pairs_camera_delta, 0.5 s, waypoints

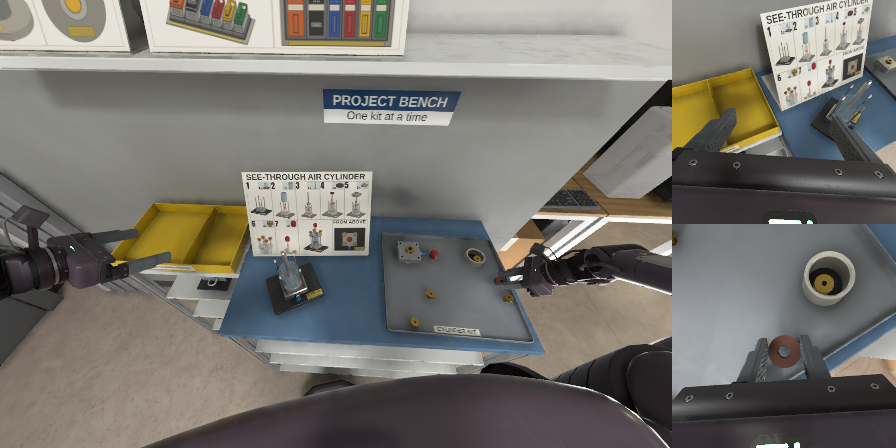R 532 180 717, -42 35 84, 54 -64 54, 37. L -405 46 478, 42 -16 89, 86 39 -33, 110. Base. Camera 704, 0 -65 -76

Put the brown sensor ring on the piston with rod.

R: position x=-189 y=-47 z=-60 rotation rx=-0.3 ry=-10.7 rz=-12.4 grip=-9 | L: position x=-1 y=+0 z=+0 rotation rx=+0.0 ry=+0.1 rz=-0.1 | base forward=+0 left=+0 turn_left=+0.0
